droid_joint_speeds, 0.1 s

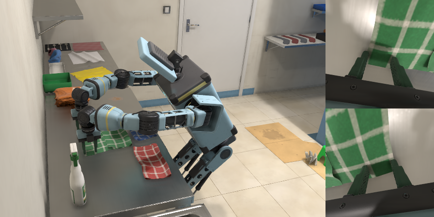R joints 129 -1 -103 39 105 -89 -57, 660 -46 916, 0 -1 -100, 99 11 0, 46. L joints 131 23 -103 62 -77 87 -46, 647 188 917, 0 0 -100, -100 -10 0, 46. Torso joints 353. Base. Camera 737 1601 1887, -28 -84 -46, -95 30 3

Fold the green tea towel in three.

[-0.02, -0.01, 0.00, 0.00, -0.01, 0.01, 0.01, 0.58, -0.03, 0.00, -0.01, 0.00, -0.02, -0.03, 0.00, 0.58, 0.000, 0.000, 0.000, 0.00]
